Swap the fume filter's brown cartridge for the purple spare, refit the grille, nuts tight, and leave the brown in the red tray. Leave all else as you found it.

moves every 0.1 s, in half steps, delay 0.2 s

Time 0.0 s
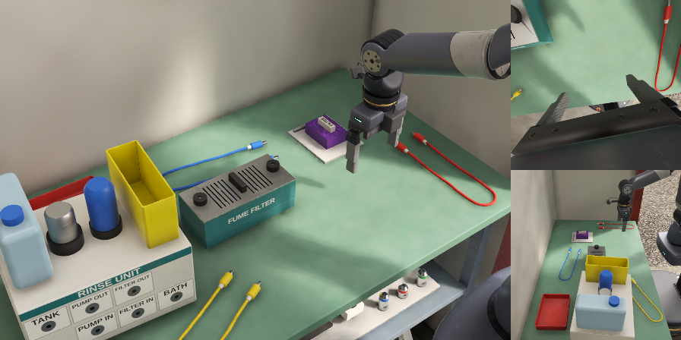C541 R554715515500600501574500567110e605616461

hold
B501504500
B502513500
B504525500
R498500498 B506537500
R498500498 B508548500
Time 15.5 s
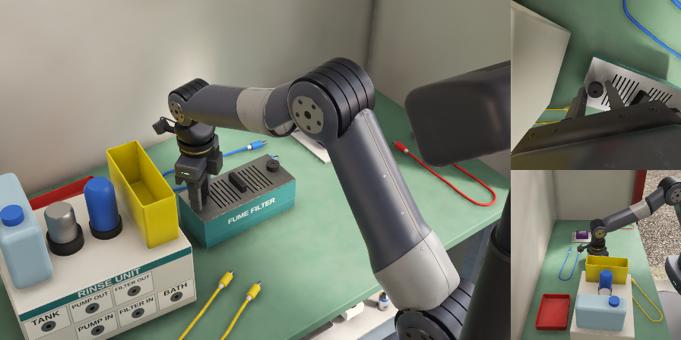C541 R471732501500600500539500592036e525635448

R502498500500608500500
R502498500500608500500
R502498498502584500500
R502498498502540500500
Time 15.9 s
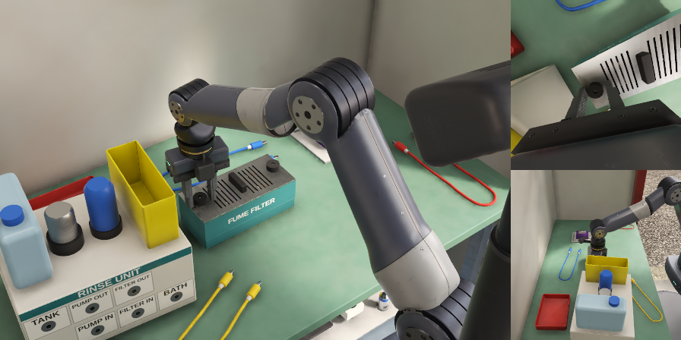C541 R471732501500600500594500535036e525635448

hold
hold
R502498500500500500464
hold
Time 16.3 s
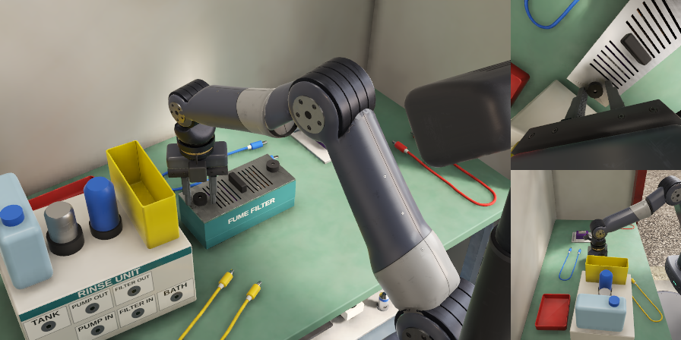C541 R471732501500600501600500508036e525634448

hold
hold
R504500500500492500500
R504500500500454500500
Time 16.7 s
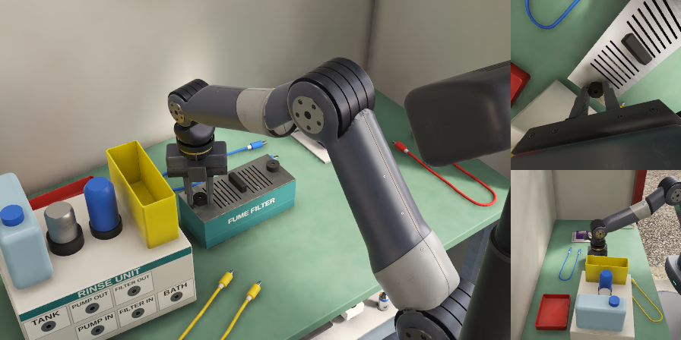C541 R470732501500600501600500508027e525635448

R504500500498414500500
R504500500498394500500
R504500500500390500500
R504500500500392500500
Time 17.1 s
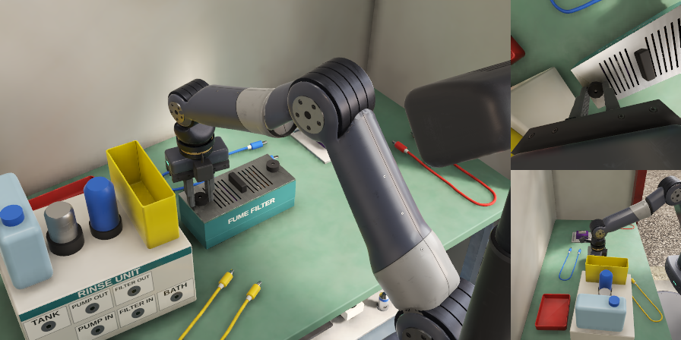C541 R470732501500600500588500548027e525635448

R504500500500392500500
R504500498498390500500
R504500498498390500500
R504500498498390500500
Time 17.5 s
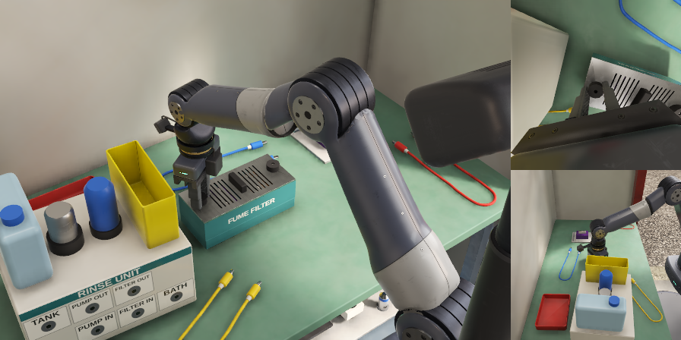C541 R471732501500600501525499597027e525635448

R504500498498392500500
R504500498498390500500
R504500498498392500500
R504500498498392500500
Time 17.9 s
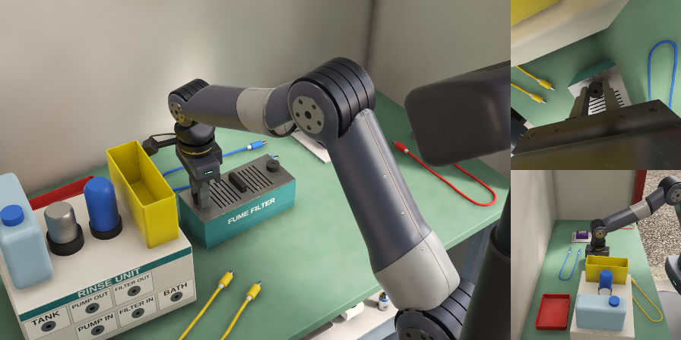C541 R470732501500600501446499584027e525634448

R504500498498390500500
R504500498498390500500
R504500498498392500500
R504500498498392500500
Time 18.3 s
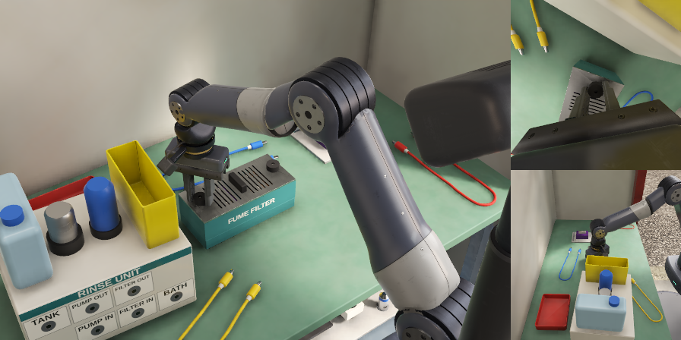C541 R470732501500600501402499519027e525634448

R504500498498398498500
R504500498498436498500
R504500498500476500500
hold
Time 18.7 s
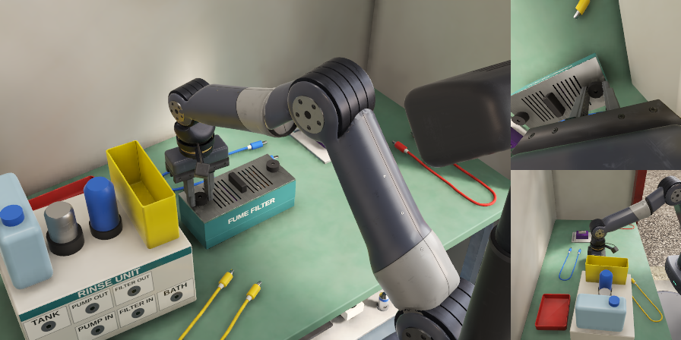C541 R470732501500600500415500447027e525635448

hold
R504500498500500500510
R504500498500500500509
hold
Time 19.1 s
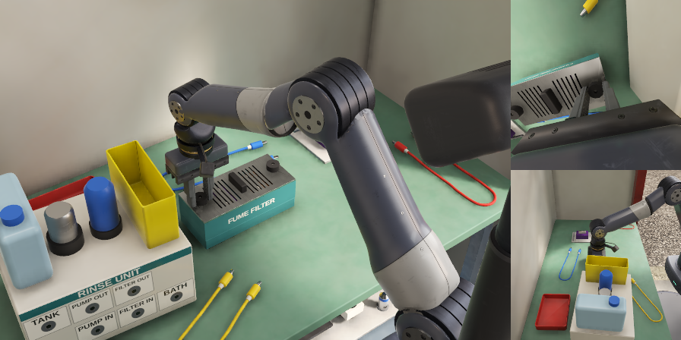C541 R470732501500600500418500443027e525635448

hold
R502498498500508500500
R502498498500546500500
R502498500500586500500
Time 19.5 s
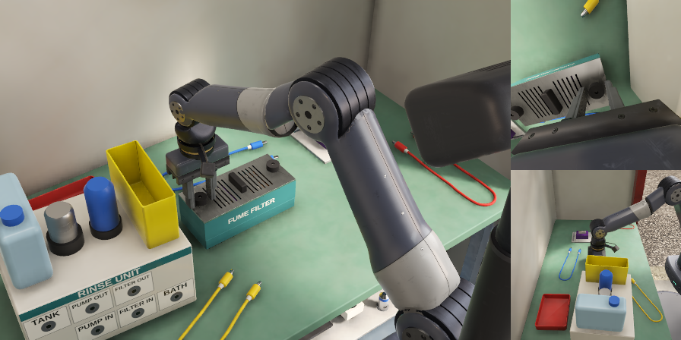C541 R471732501500600500417500444036e525635448

R502498500500604500500
R502498500500608498500
R502498498500608498500
R500498498500606500500
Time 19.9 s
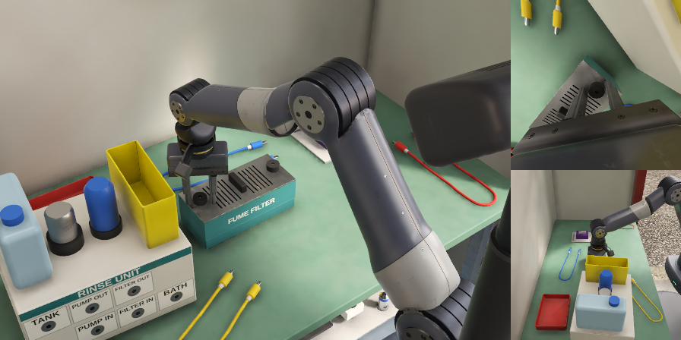C541 R471732501500600500400500504036e525635448

R500498500500608500500
R502498500500610500500
R502500500502608500500
R502498500502606500500
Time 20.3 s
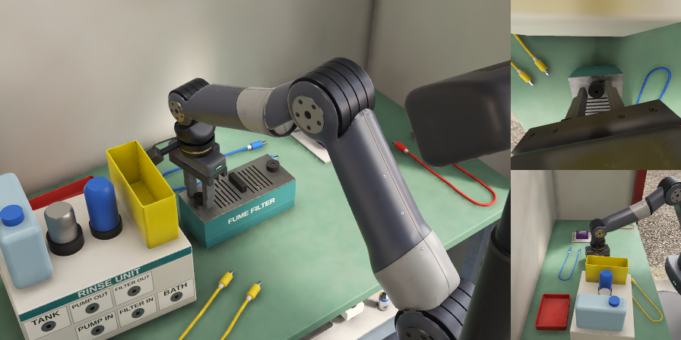C541 R471732501500600500434500575036e525635448

R502498498500608500500
R502498498500608500500
R502500498500608500500
R502498500500608500500
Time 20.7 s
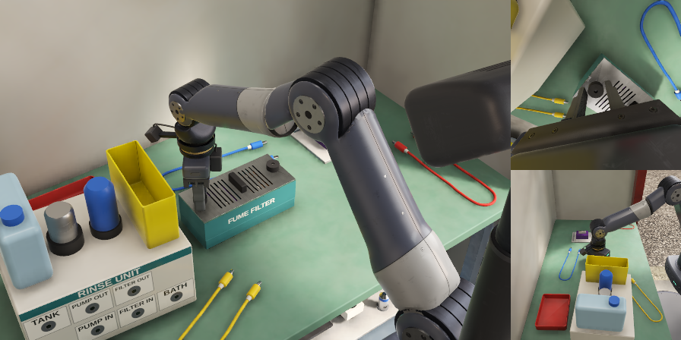C541 R471732501500600500509500600036e525634448

R502498500500608500500
R502498500500608500500
R502500498500608500500
R502500498500600500500
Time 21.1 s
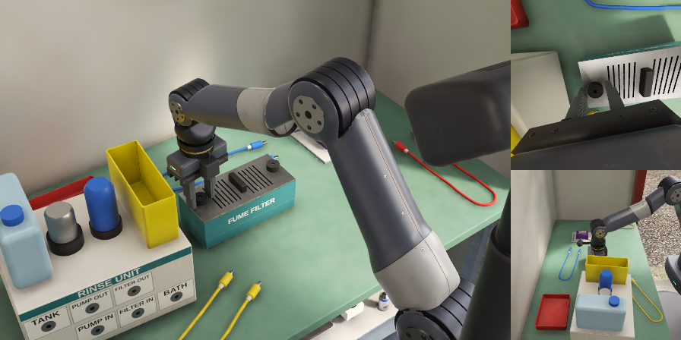C541 R471732501500600500579500561036e525634448

R502498500500562500500
R502498500500522500500
hold
hold
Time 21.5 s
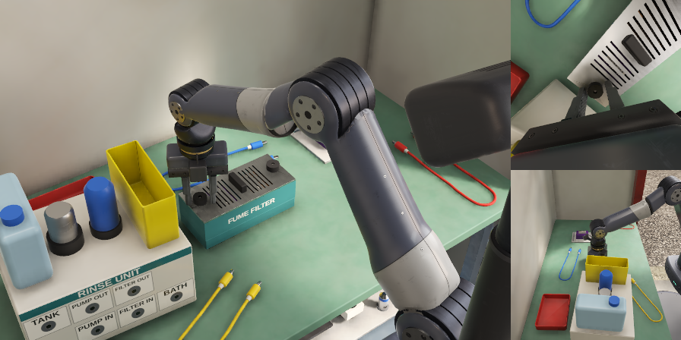C541 R471732501500600500600500508036e525635448

R502498498500498500464
hold
hold
R504498500
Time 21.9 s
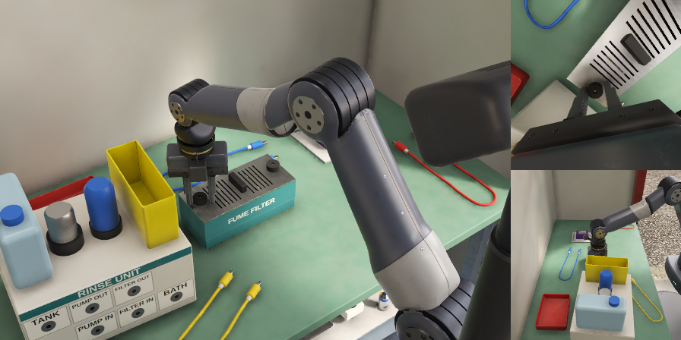C541 R471732501500600500600500508027e525635448

R504498500500494500500
R504498500500456500500
R504498500500414500500
R504498500500394500500
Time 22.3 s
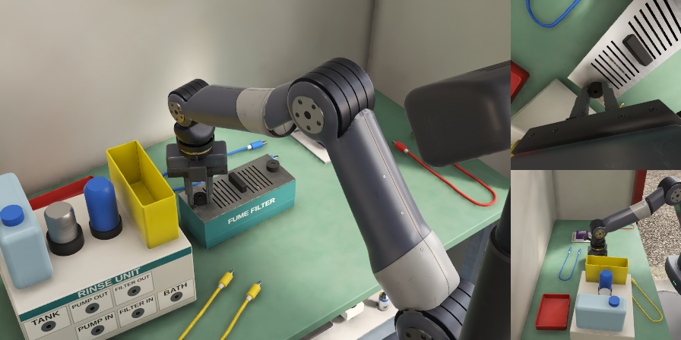C541 R470732501500600500599500514025e525635448

R504498500500392500500
R504498500500392500500
R504498500500392500500
R502498500498392500500
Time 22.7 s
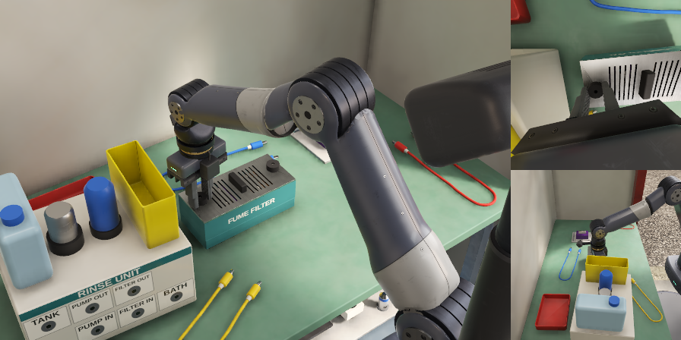C541 R470732501500600500561500579025e525635448

R502498498498390500500
R502498498498392502500
R502498498498392502500
R504498498498392502500
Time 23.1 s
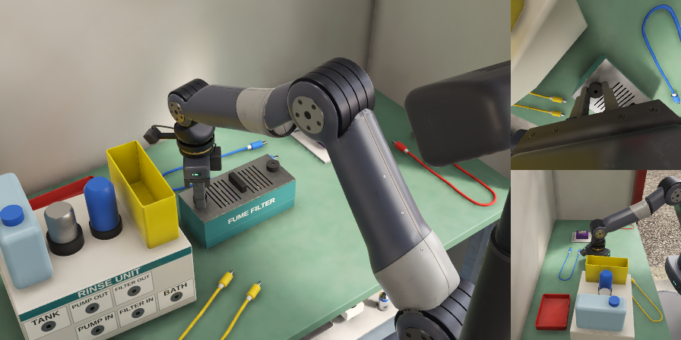C541 R471732501500600501484500599025e525635448

R504498498498392500500
R504498498498390500500
R504498498498392500500
R504498498498392500500
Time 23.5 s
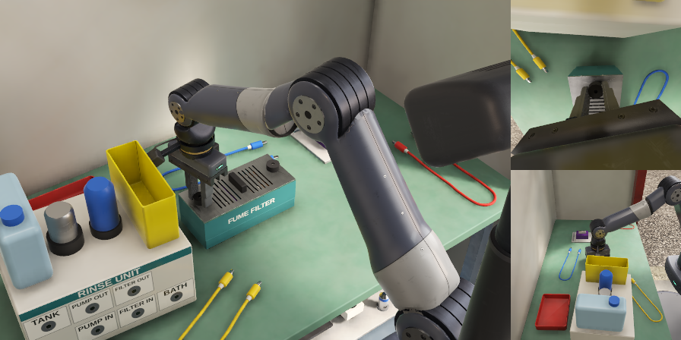C541 R470732501500600501417499556025e525634448

R504498498498392500500
R504498498498392500500
R504498498498400500500
R504498498498436498500
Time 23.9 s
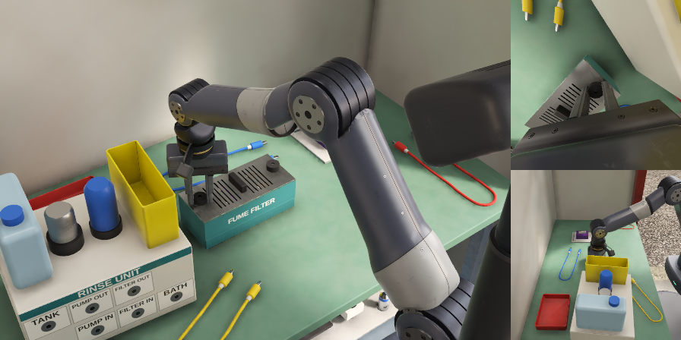C541 R470732501500600501402500478025e525634448

hold
hold
hold
R504498498500500498511
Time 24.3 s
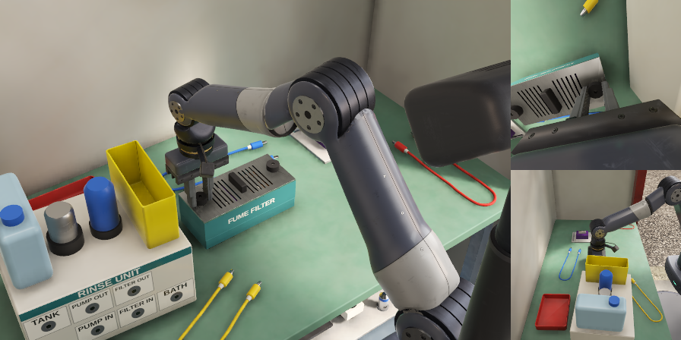C541 R470732501500600500418500443025e525635448

hold
R504498498
hold
R502498498500526500500
R502498500500568500500
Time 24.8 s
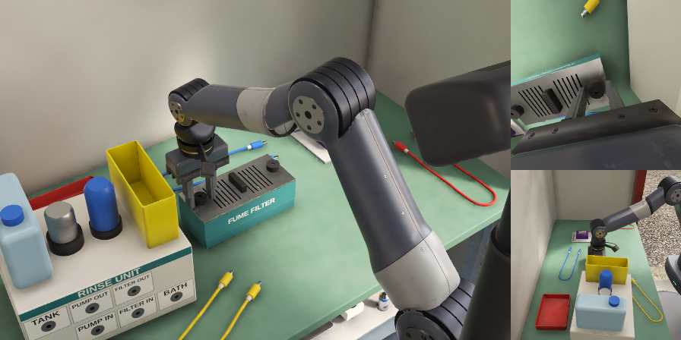C541 R471732501500600500418500443036e525635448

R502498500500598500500
R502500500500608500500
R500498498500608500500
R502498498500606500500
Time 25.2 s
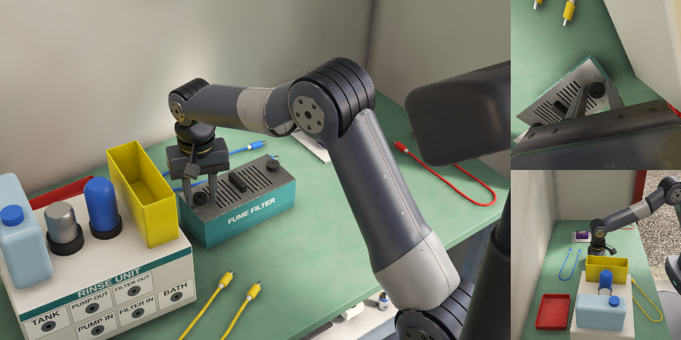C541 R471732501500600500401500483036e525635448

R502498500500608500500
R502498500500608500500
R502498500500606500500
R502498498500608498500
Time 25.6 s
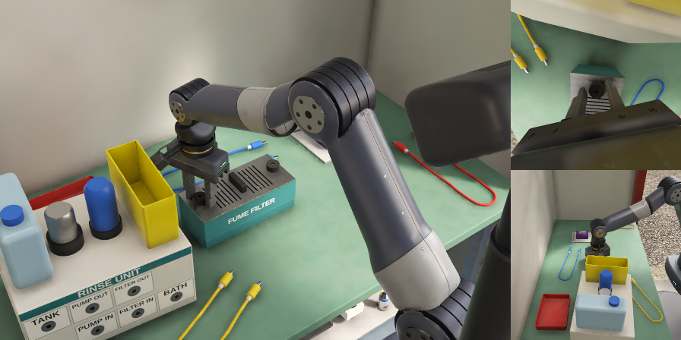C541 R471732501500600500420500561036e525635448

R502500498500610498500
R500500500502608500500
R502498500502606500500
R502498498500606500500
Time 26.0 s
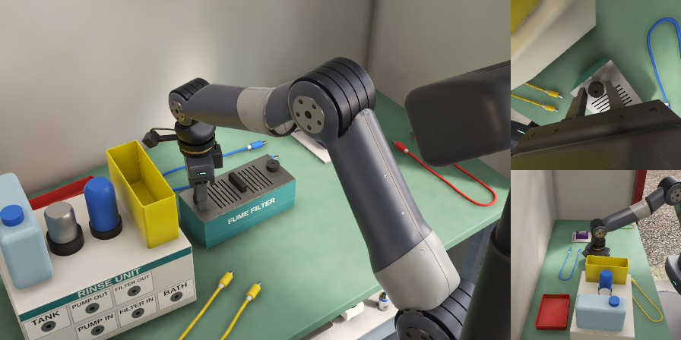C541 R471732501500600500489500599036e525635448

R502498498500608500500
R502498500500610500500
R502498500500608500500
R502498500500608500500
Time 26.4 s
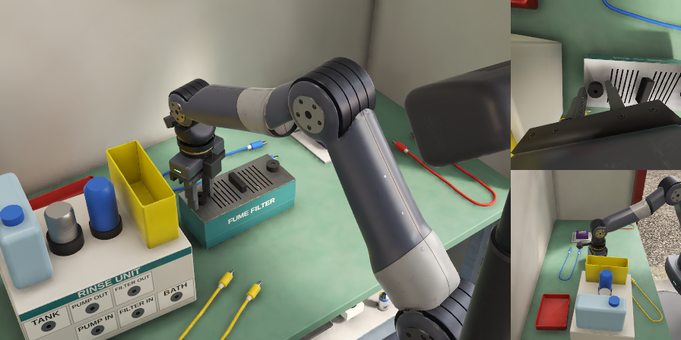C541 R471732501500600500564500577036e525634448

R502498498500582500500
R502498498500540500500
hold
hold
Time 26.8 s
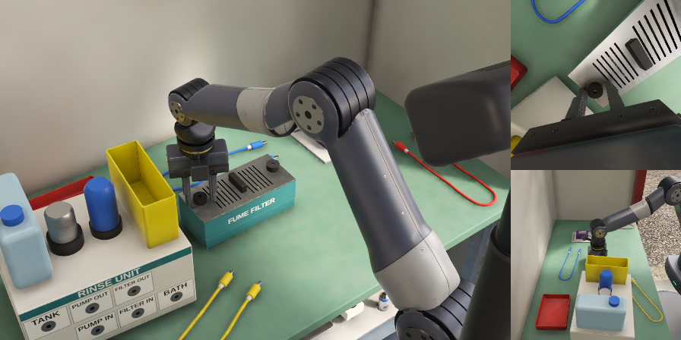C541 R471732501500600500599500513036e525635448

R502500500500500500464
hold
hold
R504498500
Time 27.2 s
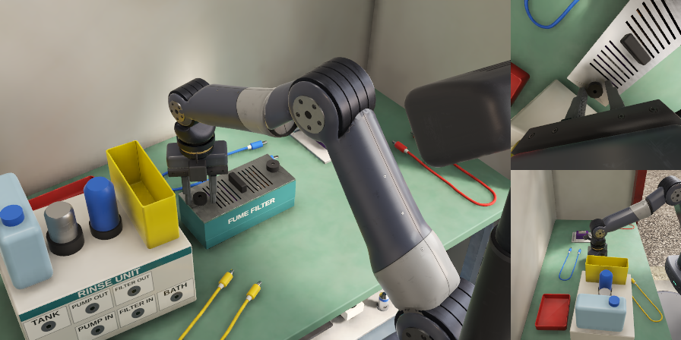C541 R471732501500600500600500508034e525635448

R504498500500492500500
R504498500500454500500
R504498500500414500500
R504498500500394500500
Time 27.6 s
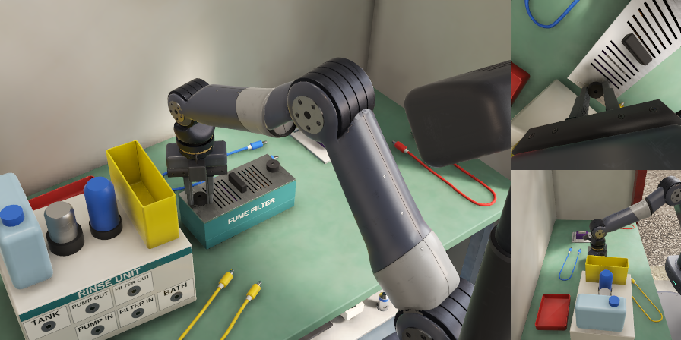C541 R470732501500600500600500510026e525635448

R504498500500392502500
R504498500500390502500
R504498500500392500500
R504498498498392500500
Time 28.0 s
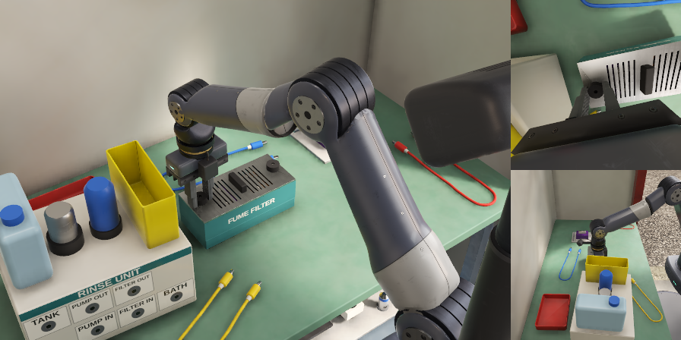C541 R470732501500600500569500573026e525635448

R502498498498390500500
R502498498498392500500
R504498498498390500500
R504498498498392500500
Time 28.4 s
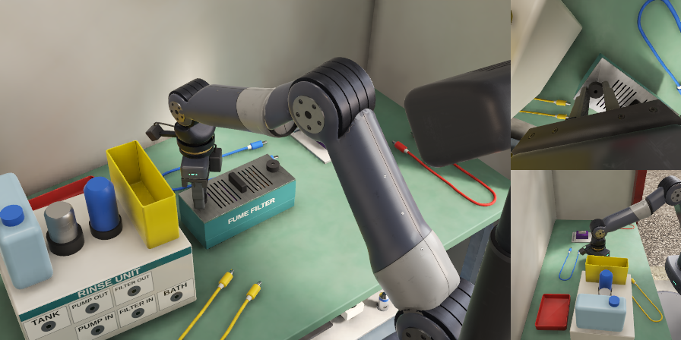C541 R471732501500600500495500600026e525634448

R504498498498394500500
R504498498498394500500
R504498498498392500500
R504498498498392500500
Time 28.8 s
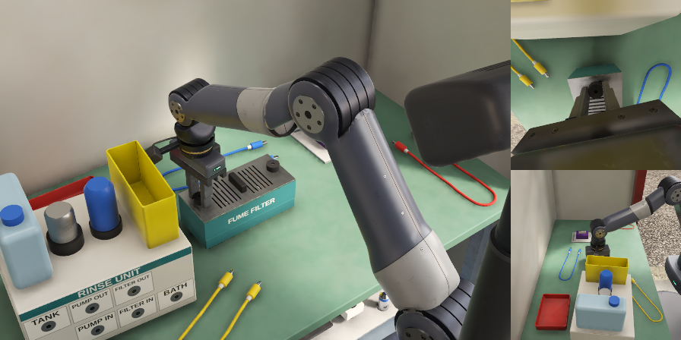C541 R470732501500600500423500564026e525634448

R504498498498392500500
R504498498500392500500
R504498498500398500500
R504498498498436500500
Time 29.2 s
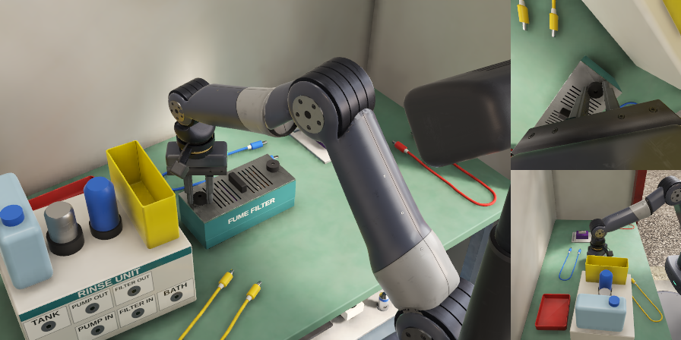C541 R470732501500600500401500489026e525635448

hold
hold
R504498498500500500500
hold
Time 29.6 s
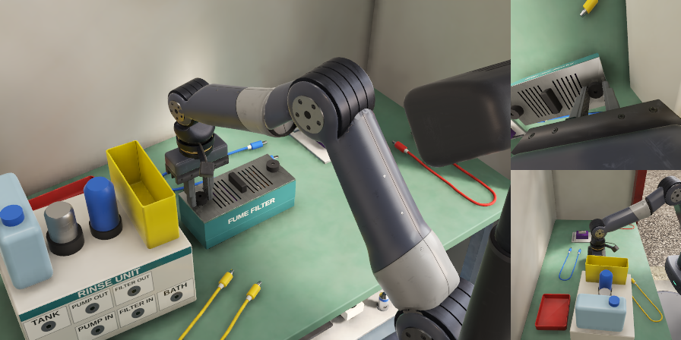C541 R470732501500600500418500443026e525635448

hold
R504498498498500500510
hold
R504498498500502500500
hold
R502498500500508500500
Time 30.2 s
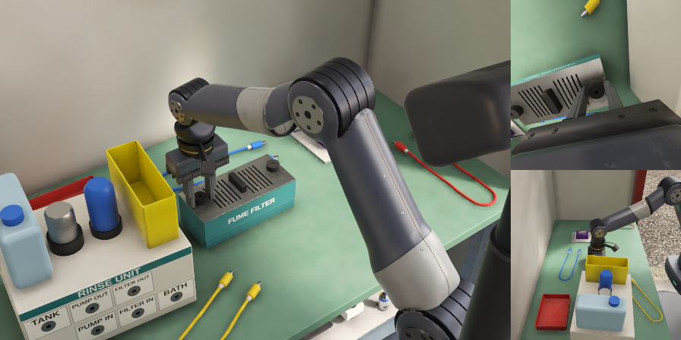C541 R471732501500600499418500443036e525635448

R502498500500546500500
R500498500500586500500
R500498498500602500500
R502498498500608500500
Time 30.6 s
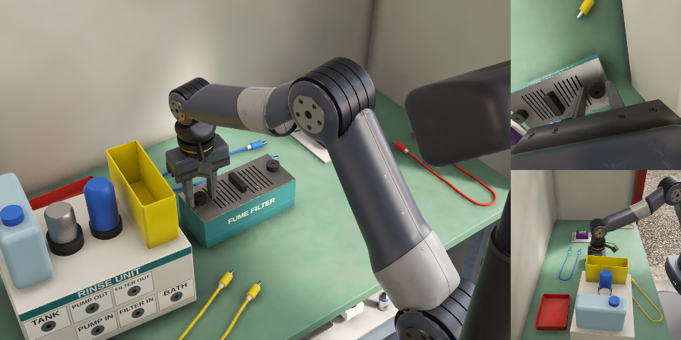C541 R471732501500600500410500456036e525635448

R502498500502610500500
R502498500500608498500
R502498498500606498500
R502500500500606500500
